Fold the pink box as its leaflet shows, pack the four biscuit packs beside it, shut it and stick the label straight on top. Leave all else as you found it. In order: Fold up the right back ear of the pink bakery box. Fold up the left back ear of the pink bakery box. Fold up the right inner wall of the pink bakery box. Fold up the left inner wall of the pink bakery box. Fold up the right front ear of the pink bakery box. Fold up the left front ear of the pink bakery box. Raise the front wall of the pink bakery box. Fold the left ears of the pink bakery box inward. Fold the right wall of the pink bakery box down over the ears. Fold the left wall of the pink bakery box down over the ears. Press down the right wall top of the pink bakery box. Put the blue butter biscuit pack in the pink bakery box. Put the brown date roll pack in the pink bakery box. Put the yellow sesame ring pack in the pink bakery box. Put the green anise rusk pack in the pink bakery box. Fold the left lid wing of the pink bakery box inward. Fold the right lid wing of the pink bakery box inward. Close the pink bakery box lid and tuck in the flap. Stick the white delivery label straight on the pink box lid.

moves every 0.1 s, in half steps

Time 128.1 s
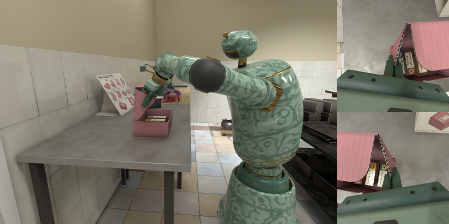C514 R481544519445583492483498599002e547502588 L473544455447583519536502593002e527506376

R513508477496550514500 L518508520506450511500
R514510479496550518500 L517512518508452514500e483476541
R516516483495542525500 L521518514511460524500
R520520487499530532500 L523522508510470531500
R521520493501514531500 L522522502505486531500
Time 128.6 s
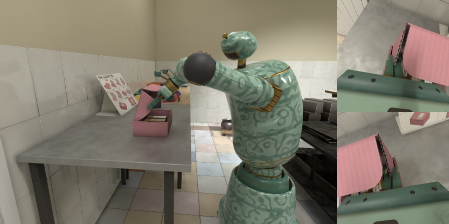C514 R485548514427568511519503598002e541499578 L478548460426567504503497600002e523502385

R518520499505502527500e497486486 L519522497502498529500
R515518503507496526500e503470480 L517520498499504528500e510452519
R514514504506496520500e506464477 L512516493500504521500e523414535
R510506501505498509500e502476483 L510508493e520436525
Re500490491 L503504494498498501500
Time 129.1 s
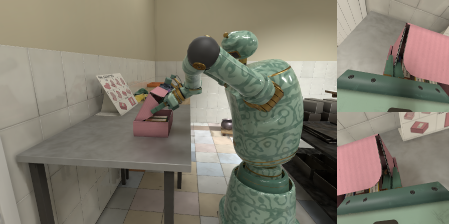C514 R488552514416553510514503599002e541493574 L481552459415553508507497600002e526491389

L500502496
hold
R501500502500502500540
R501498502500502500540
R500498500500502500524
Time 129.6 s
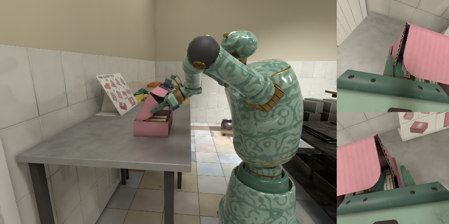C514 R488552514416553511515503599044e541493574 L481552459415552507507497600002e526491390

hold
hold
hold
R518496499501498490500
R555488500501492472500
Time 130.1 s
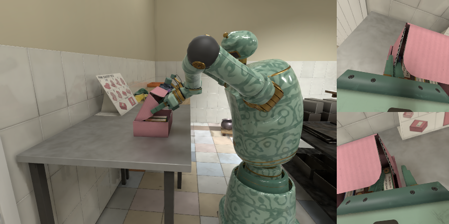C514 R489552514417555511515502599047e542493574 L481552459415552507507498600002e526491390

R576478498501486459500
R569466493502478458500
R549458485502466462500
R532448478504452469500
R521442475504440470500
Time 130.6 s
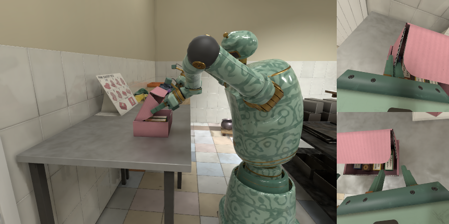C514 R504541511442581492483497599047e551490585 L481552459415552507506498600002e526491390

R517438473505434472500
R509444470509434475500
R495454466514434476500
R481466460519436476500
R465478455523436479500
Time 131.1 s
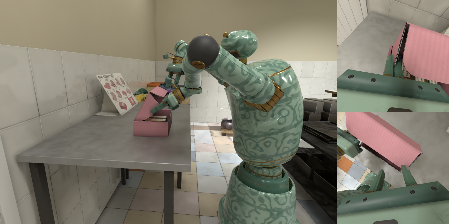C514 R503529502473594478430496571047e550487581 L481552459415552507506498600002e526491390

R452488453527436483500
R447492452528436485500
R447492452528438485500
R446494454530438484500
R454506461526448488500
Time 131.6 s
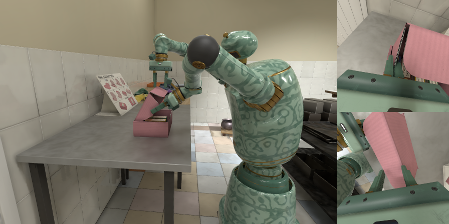C514 R491528491496600493403498525047e539483550 L481552459415552506506498600002e526491390

R473528476515468494500
R489536492506486499500
R496522500
hold
hold
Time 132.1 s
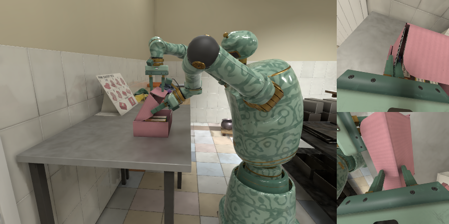C514 R487533487499600500401499510047e537486540 L481552459415552506506498600002e526491390

hold
R501504502501500502500 L500500500501500497540
R501508502500500504500 L504498498500500496540
R501510502501498506500 L528494494497502481540
R501508502501498506500 L554486487492506468512
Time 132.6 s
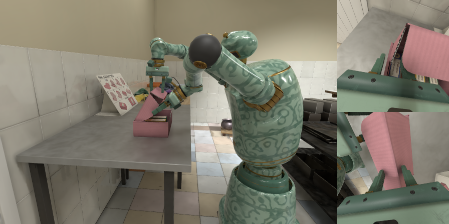C514 R487534488495600500401495509047e537485542 L485551458420560506507499600042e527490388

R505508502501500506500 L560480477495506462500
R507508501501500506500 L553476467497506461500
R507508501501500506500 L531480447501506468500
R507508501501500506500 L511482428506506477500
R507508501501500506500 L499484419508506482500
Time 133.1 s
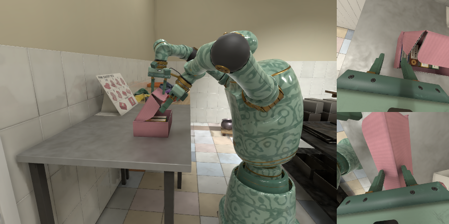C514 R488535487490599501401490509047e537485545 L493547446439578510512497599047e539493370

R509508500501500506500 L499484421507506483500
R513518500501500515500 L502486440503504485500e541540450
R519528501503502523500 L507490462500500487500
R521534500503500526500 L510492472498500488500
R519534501503500526500 L508492473498500488500
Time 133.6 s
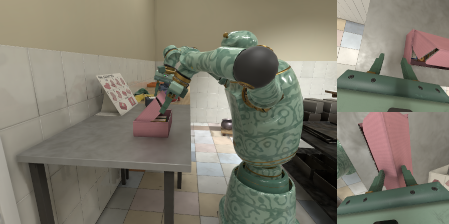C514 R492542487471596503405471509047e538484551 L494543431451586514514492599047e549501357

R518536499503500526500 L508492473498500488500e509514488
R513538500503500526500 L508492473498498488500e508514489
R512540501503500526500 L508492473498498488500
R512538501503500526500 L508490473498500488500
R512538501503500526500 L510492472500500487500
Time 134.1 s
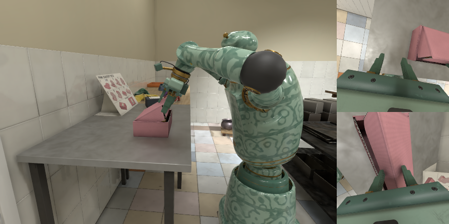C514 R495551487448586505415448508047e539485553 L497541423461591512513492599047e552504354

R509538500503500526500 L508492473500500487500e507512492
R509538500504500528500 L507492471498500488500e505512493
R507534501503500526500e499494469 L508492473498500488500
R504522500502500517500e498498479 L505494484
Re499500489
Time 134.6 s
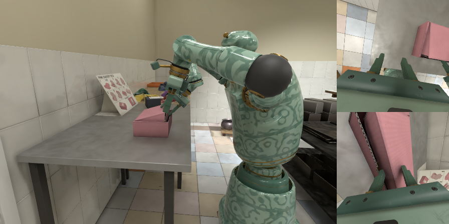C514 R497558487432573506427432507047e538484547 L498539417470595512512491599047e554506352

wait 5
L500500500
hold
hold
hold
R513504500498500476505
R524506498496500454500
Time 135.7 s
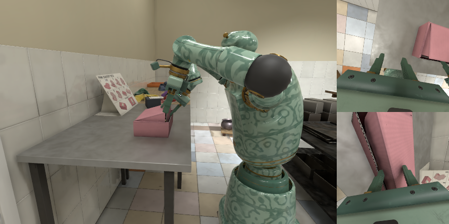C514 R498559487440580506421440508051e538484548 L498540417470595512512491599047e554506352

R529516498495500448500
R526524497494500451500
R520538499495498462500
R513548500497498474500
R509546500
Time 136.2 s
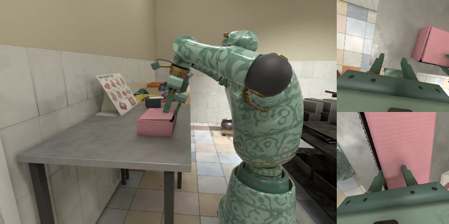C514 R502562486466594503406466509049e535491553 L498539417470595512512491599047e554506352

R507538501501500493500
L498500501
hold
hold
hold
hold
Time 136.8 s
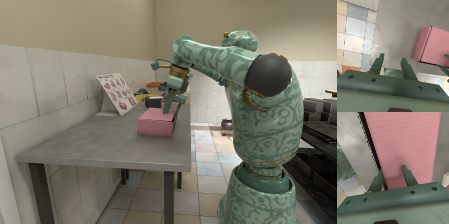C514 R502564486468595503406467509050e534492553 L498540417470595512512491599047e554506352

R503518501
R503510501
R501500502
R501488502
R500474500
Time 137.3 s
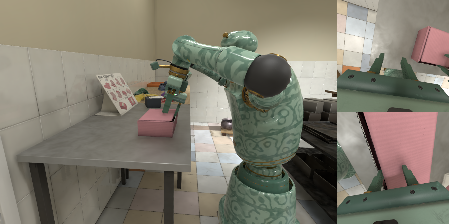C514 R502563486469595503405469509052e535491553 L498540417470595512512491599047e554506352

R500460500
R502456499
R502458499
R500472500
hold
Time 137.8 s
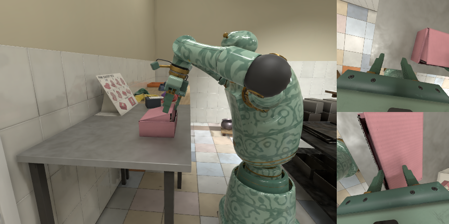C514 R502554486469595503405469509052e537487554 L498539417470595512512491599047e554506352

hold
hold
R504500500499502485506
R509498500496502468500
R509498500495502457500
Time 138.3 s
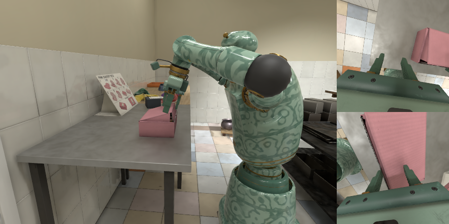C514 R503553486480598502402480510058e536488554 L498540417470595512512491599047e554506352

R509500500494502455500
R508508498495500457500
R508518498496500463500
R509528500497500474500
R509538500500500487500
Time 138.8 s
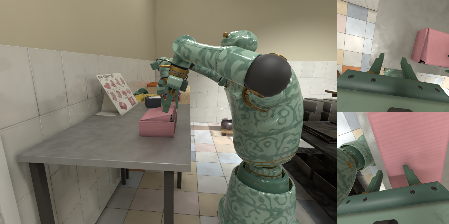C514 R505557486515599498402515510058e532495550 L498540417470595512512491599047e554506352

R507540501
R503536501
R501520502500500500500
R501510502
hold
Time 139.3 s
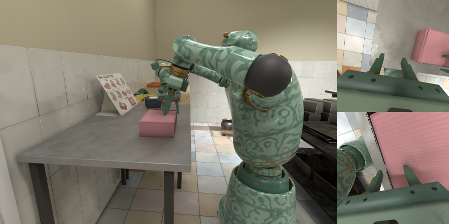C514 R506562486517599498402517510057e531499551 L498540417470595512512491599047e554506352

hold
R501482502
R501462502
R502464499
hold
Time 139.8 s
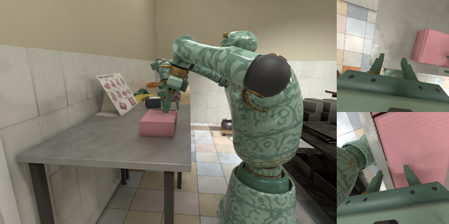C514 R506557486517598498402517510058e532496550 L498540417470595512512491599047e554506353

hold
hold
R494482548501498520500
R488464595502496538500
R489464619501494540500
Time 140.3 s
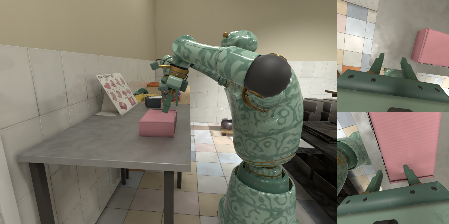C514 R504553499500600499400500509058e536492560 L498540417470595512512491599047e554506352

R492478620500492534500
R492488620499492528500
R495492621500492525500
R496494623500492525500
R495496621498490526500
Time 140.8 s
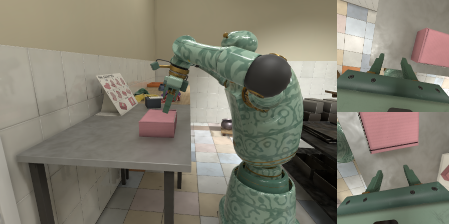C514 R502550531474597497403474501058e555492590 L498540417470595512512491599047e554506352

R496496620497490524500
R496498620499492523500
R496498618500492525500e599548569
R496500618500492525500
R496502618498492526500
